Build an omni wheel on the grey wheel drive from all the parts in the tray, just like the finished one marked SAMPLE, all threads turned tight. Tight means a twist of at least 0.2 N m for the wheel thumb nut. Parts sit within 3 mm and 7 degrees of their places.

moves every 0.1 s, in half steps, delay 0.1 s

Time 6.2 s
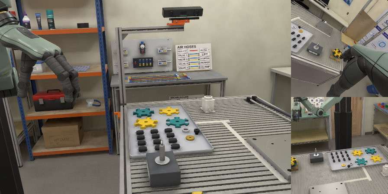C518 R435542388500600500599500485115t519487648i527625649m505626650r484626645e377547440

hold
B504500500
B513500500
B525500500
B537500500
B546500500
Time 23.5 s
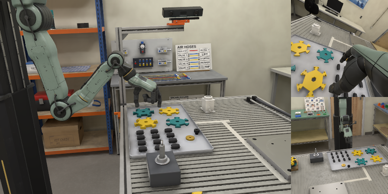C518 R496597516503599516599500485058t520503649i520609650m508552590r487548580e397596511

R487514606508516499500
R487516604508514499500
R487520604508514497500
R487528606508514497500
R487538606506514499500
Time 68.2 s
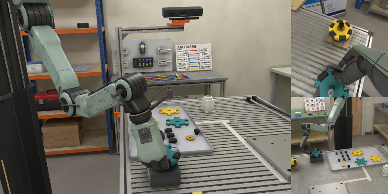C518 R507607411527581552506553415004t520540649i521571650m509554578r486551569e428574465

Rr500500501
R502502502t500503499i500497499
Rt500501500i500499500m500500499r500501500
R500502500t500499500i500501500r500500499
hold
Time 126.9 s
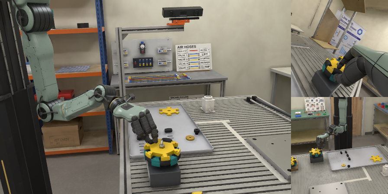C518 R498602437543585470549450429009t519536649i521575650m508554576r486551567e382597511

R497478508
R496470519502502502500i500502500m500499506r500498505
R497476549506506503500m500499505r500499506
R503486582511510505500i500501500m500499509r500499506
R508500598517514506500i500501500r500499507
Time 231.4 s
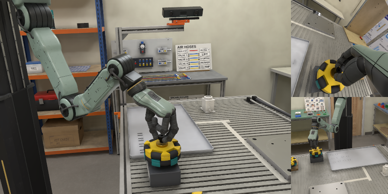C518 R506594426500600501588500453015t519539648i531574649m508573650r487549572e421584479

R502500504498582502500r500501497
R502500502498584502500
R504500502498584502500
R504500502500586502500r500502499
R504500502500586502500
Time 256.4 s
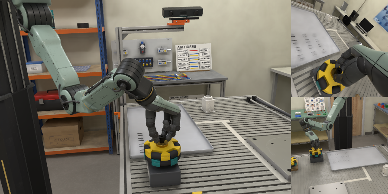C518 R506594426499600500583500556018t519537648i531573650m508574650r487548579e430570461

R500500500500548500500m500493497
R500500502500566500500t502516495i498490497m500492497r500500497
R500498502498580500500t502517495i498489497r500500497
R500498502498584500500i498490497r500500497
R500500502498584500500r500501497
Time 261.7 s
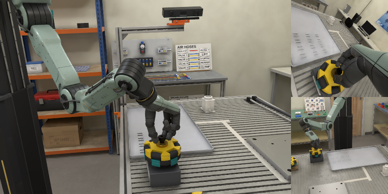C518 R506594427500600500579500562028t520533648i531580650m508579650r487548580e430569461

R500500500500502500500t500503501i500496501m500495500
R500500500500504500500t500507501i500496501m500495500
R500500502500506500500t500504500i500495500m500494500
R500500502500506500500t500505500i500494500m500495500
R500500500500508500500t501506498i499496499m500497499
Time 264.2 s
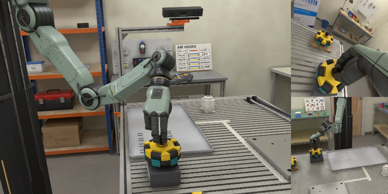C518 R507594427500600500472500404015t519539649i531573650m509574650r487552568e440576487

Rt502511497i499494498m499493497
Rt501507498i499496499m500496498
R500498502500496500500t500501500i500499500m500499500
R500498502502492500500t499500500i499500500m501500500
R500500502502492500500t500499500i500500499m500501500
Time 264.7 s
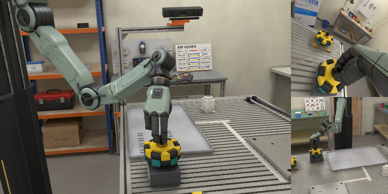C518 R507594427499600500473500404017t520539649i531574650m508575650r487552568e440576487

R500500502500486500500i500500499
R500500502500472500500t500499500i500501500m500501500
R498500500500454500500t500496500i500503500m500504500
R498500500500434498500i499504500m500505499r500498505
R498500500500420498500r500499506
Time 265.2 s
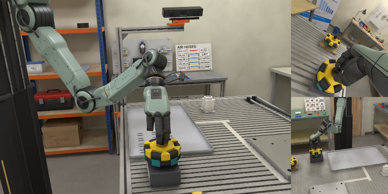C518 R507594427499600500503500400023t519535649i531577650m509579650r487552568e435579488

R498500500500416498500m500501500r500499506
R498500498500418500500m500499500r500499506
R498500498502418500500r500498505
R498500498502418498500i500499500r500498505
R498500498502418498500m500499500
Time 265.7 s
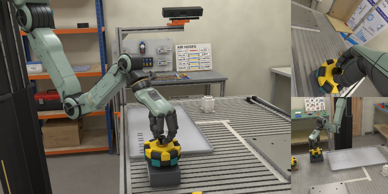C518 R506594427499600500568501427027t519534649i530580650m509580650r487549577e423585485

R498500498502418498500
R500500496502418498500
R500500496502418500500
R500500498502416500500
R500500498502414500500
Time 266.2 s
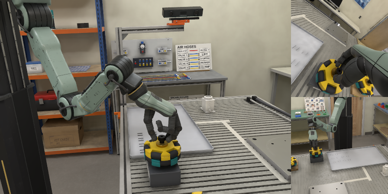C518 R506594427500600499600501506026t519534649i530579650m509579650r487548580e422581473

R500500496502414502500
R500500498502426502500
R500498498504458500500
hold
R498498502
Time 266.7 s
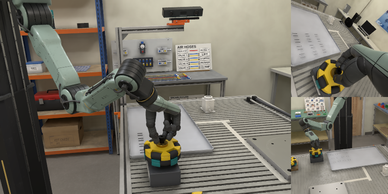C518 R506594426500600500579500562026t519534649i530579650m508579650r487548580e430569461

hold
Rt500502500i500497500m500498500
R500502500500504500500t500505500i500495500m500496500
R500502500500506500500i500495500m500496500
R500500500500506500500t500505500i500495500m500495500
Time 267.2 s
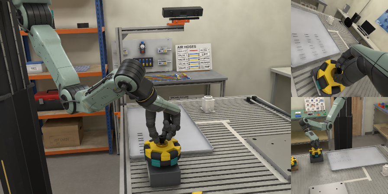C518 R506594427500600501579500561023t520535649i530576650m508577650r487548580e430570461

R500498500500506500500t500499500i500496500m500495500
R500500502500508500500t500503499i500498499m500499499
R500500500500516500500t501511497i499496498m499497498r500500498
R498500500498536500500t502519494i499493497m499494497r500500496
R498500500498556500500t503521493i499492497m499492497
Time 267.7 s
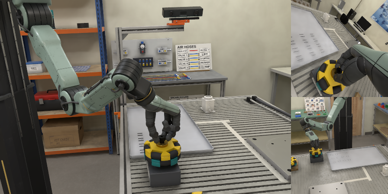C518 R506594427500600501585500553018t519536649i531573650m508575649r487548579e429571462

R500498502500570500500t503519494i498491497r500500496
R500498504500580500500r500500497
R502498502498584500500i498491497r500500497
R502498502498584500500r500501497
R500500502498582500500
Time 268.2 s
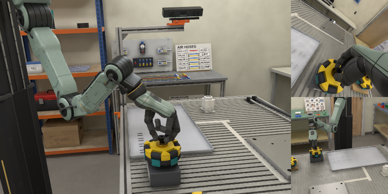C518 R506594427500600501598501480015t519539648i531573650m508574649r487548573e422582475

R500500502498582500500r500501497
R502498502500582500500
R502500502500584502500r500501497
R500500502498584502500
R500500502498584502500
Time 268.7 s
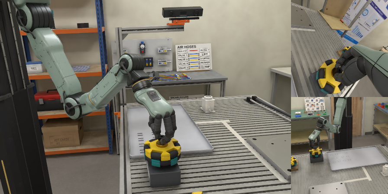C518 R506594427501600501560501420015t518539648i531573649m508574649r487550569e423585485

R500498500498586502500r500501499
R500498500500588504500
R500500500500586504500t505515496i498492498
R498498500500560502500t505512497i498493498m500493497
R498498502500524502500t506511497
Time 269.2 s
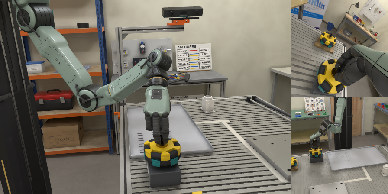C518 R507594427500600500482500402015t517540648i531572649m508575650r487551567e438577487

Rt506513496
R496498502500500500500t507515496i498492498m500492497
Rt507517495i498491497m500491496
Rt506516495i498491497
R498500502500498500500t503507499i499496499m499496499
R498500502500494500500t500499500i500501500m499500500
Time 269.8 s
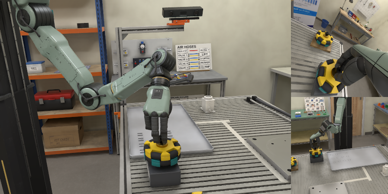C518 R507594427500600500472500404015t518540648i531573650m509575649r487551567e440575487

R498498502502492502500m500501500
R498500502502490502500t500499500
R500500500500480500500t500499500i500500499m500501500
R498500500500466500500t500498500i500501500m500502500
R498500502500446500500t500496500i500503500m500504500
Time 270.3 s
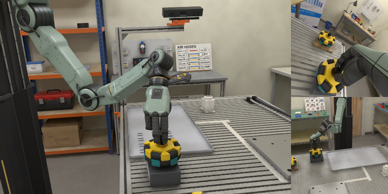C518 R507594427499600500482500402019t517537648i531575650m508576650r487551567e438577487

R498500502500426498500i499503500m500503500
R498500498500416498500t500498500m500501500
R498500498502416498500t501499500i500502500m500499500r500498504
R500498498502418498500i500501500r500497507
R500500498500418498500t502499500r500498509
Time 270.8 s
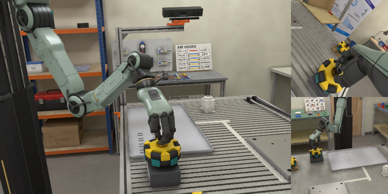C518 R506594427499600500548501412026t517534648i531579650m508579650r487551568e426584487

R498500500500418498500r500499507
R498500500502416498500r500500505
R500498498502416498500
R500498496502418500500
R500500496502416500500r500500501
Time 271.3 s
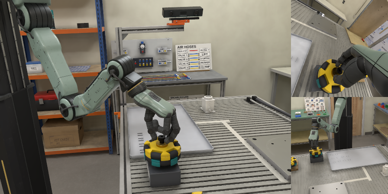C518 R506594427499600499596500473027t519533648i531579650m508579650r487548579e421583478

R502500498502414500500
R500498498502414500500
R500498498502416500500
R500498498502438500500
R500498498502472500500
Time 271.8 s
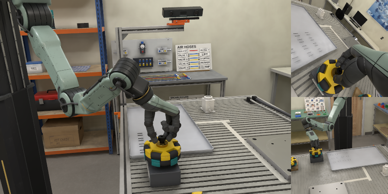C518 R506595427499600499586501551027t519533648i531579650m508579650r487548580e428572463

R500498500
hold
hold
R500500500502502500500t500503500i500496500m500496500
R500500500500504500500t500504500i500495500m500495500
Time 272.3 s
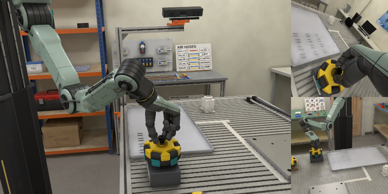C518 R506594427500600500579500562027t519533648i531579650m508579650r487548580e430569461

R500500500500506500500t500504500i500495500m500495500
Rt500504500i500495500m500499500
R500500500500506500500t501500500i500499500m500499500
R500500500500512500500t501509498i499496499m500495498r500500498
R500500500500526500500t502517495i499492497m499490496r500500496
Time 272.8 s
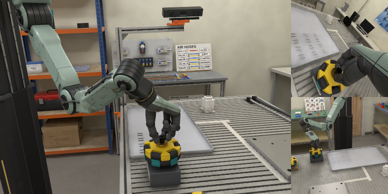C518 R506594427500600500582500558019t519536649i531574650m508575650r487548580e430570461

R500500502500542500500t502516495i499493497m499492496
R498500502500560500500t502516495i499492497m499491496r500500496
R500498502498574500500t503517495m500491497r500500497
R500498502498578500500t505515496r500500497
R500500502500580500500t507515496r500501497
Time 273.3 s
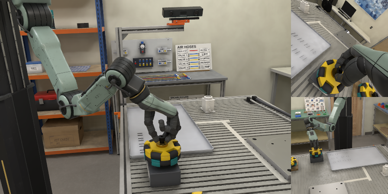C518 R506594427499600501599501515015t516539648i531571649m508574650r487548574e424579470

R500500500500580500500t509518495i498493498m499488495r500501497
R500500502498580500500t509520494i498492498m499487495r500501497
R500500502498582500500t510522493i498491497m499486494r500501497
R500500502498580502500i497490497
R500500502498580502500r500501498
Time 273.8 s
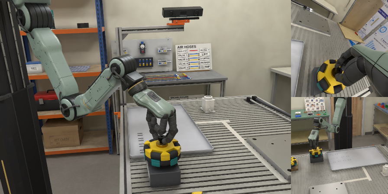C518 R506594427500600501586500448014t515540648i531571650m508574650r487550570e421585482

R500500502500582502500t511521493i497490496r500502499
R500498502500560502500
R498498502498528502500t514522493
hold
hold
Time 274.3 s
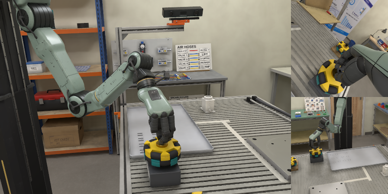C518 R507594427501600500536500407014t518540648i531570649m508575650r487552568e427584488

R496500498500502502500
R496500498502516502500
R496500500502534502500
R496500500500542502500t509521493i498491497m499484493
R494500501500544502500t504519493
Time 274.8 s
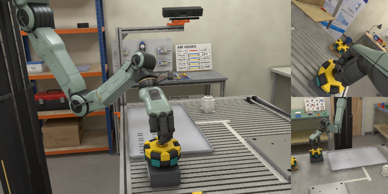C518 R507594427501600500525500403013t522541648i531570649m508576650r487552568e429582488

R492498501500546502500
R492500503502546502500t497516494m500481492
R494500503502544502500
R494500503502542502500t497516494i499497499
R492502505502526504500
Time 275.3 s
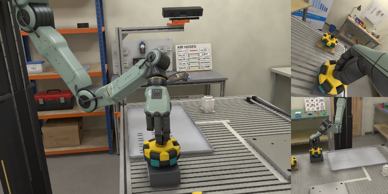C518 R508594427501600499483500401008t525543647i530565647m509577651r487552568e438577488

Rt497517494i499499500m498479491
R491500507502502502500
hold
Rt496515494
Rt495515495i501500500m498481492
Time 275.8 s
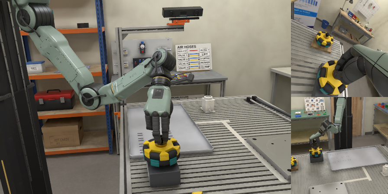C518 R508594426501600499472499404007t525545647i529564648m509577651r487552568e440575487

Rt497508497i501500500m499489496
Rt500501500i499500500m500499500
Rt500499500i499501500m501500500
Rm500500499
Rt499499499i500500499m500500499
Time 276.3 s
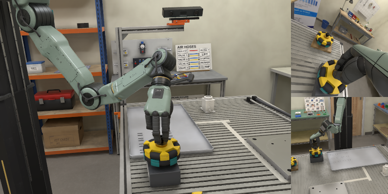C518 R508594427501600499472499404010t526544647i530566648m509579652r487552568e440575487

Rt499499500i500501500
Rt499495500i499504500m500503500
Rt496488501i500513501m499505499r500498505
Rt495485501i501520501m499508498r500497508
Ri500520501m499505499r500497508
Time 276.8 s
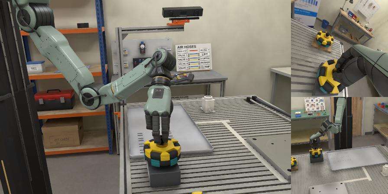C518 R507594427500600500472500404025t523535648i530576649m509584651r487551570e440575487

Ri500509501m500501500r500499506
Ri500500501r500499504
R502502500500494502500t499499500i500496500r500500503
R500500500500484500500
R496498500500472500500
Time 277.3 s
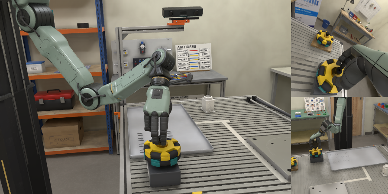C518 R507594427500600500474500404041t520527648i531587650m508586650r487548579e440576487

R496496500500460500500
R498488500500454500500
R500474500500458500500
R502458500500456500500
R498448500502444500500
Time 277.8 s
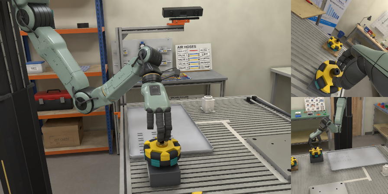C518 R506590427499600500513500401041t520527648i530586650m508586650r487549579e434580487

R494444503502434498500
R490446505500430498500
R485450508500430500500
R481450510502430500500
R479452512502436500500
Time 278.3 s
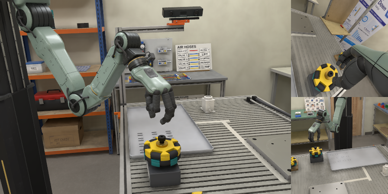C518 R504575429499600499570500429041t520527648i530586650m508586650r487549579e430580481

R479456512502450500500
R483466510502468500500
R490484505
hold
R502500500502500500500
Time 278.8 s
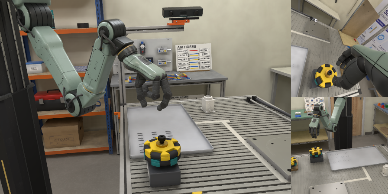C518 R500567431500600499590500456041t520527648i530586650m508586650r487549579e429577473

hold
R500500500
hold
hold
hold
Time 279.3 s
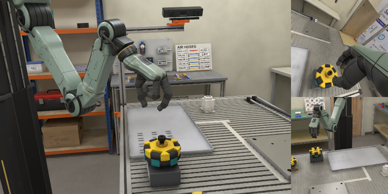C518 R500567431500600500590500456041t520527648i530586650m508586650r487549579e429577473

hold
hold
hold
hold
hold
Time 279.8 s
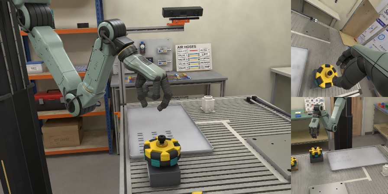C518 R500567431500600500590500456041t520527648i530586650m508586650r487549579e429577473

done
